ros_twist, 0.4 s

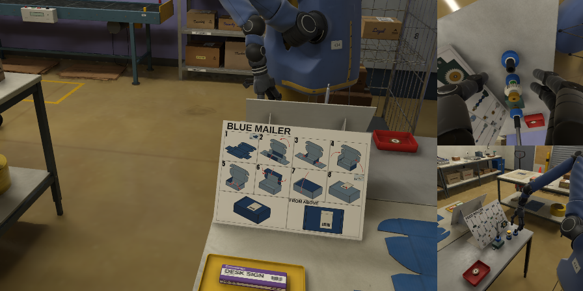R 345 -634 854, 26 18 -95, -42 90 6, 88, tips 0 -56 177, 15 55 178, -15 54 178. Base. Camera 1492 -1711 1529, -72 52 -47, 57 82 2

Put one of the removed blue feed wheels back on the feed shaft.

twist: {linear: {x: -0.001, y: -0.001, z: -0.070}, angular: {x: 0.00, y: 0.00, z: 0.00}}
gripper: {position: 0.065}
thumb: {thumb_x: 0.000, thumb_y: 0.031, thumb_z: 0.000}
index: {index_x: 0.000, index_y: -0.032, index_z: 0.000}
middle: {middle_x: 0.000, middle_y: -0.032, middle_z: 0.000}
cmd_vel: {linear: {x: 0.000, y: 0.000}, angular: {z: 0.000}}
